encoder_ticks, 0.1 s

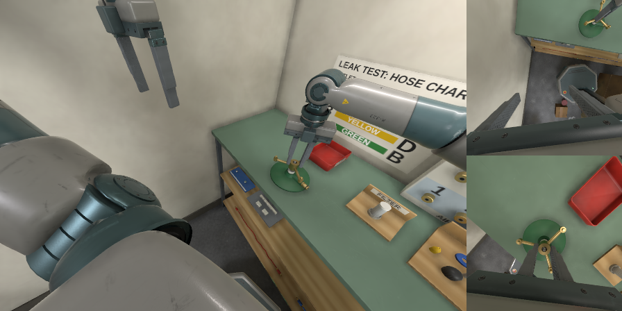R joints 95 0 -86 86 -85 94 -112, 548 129 84, -1 0 -100, 32 -95 0, 31. L joints 27 126 5 123 136 -98 29, 289 449 327, 0 0 -100, 0 -100 0, 128. Torso joints 581. Base. Camera 116 55 489, 55 46 -70, 64 -77 0
3132,2046,1068,3032,1083,3121,779,31,2352,3477,2100,3445,3594,930,2377,128,581,0,0,2048

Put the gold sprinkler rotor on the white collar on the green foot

3122,2047,1060,3037,1072,3110,781,21,2352,3476,2100,3445,3594,930,2378,128,581,0,0,2048
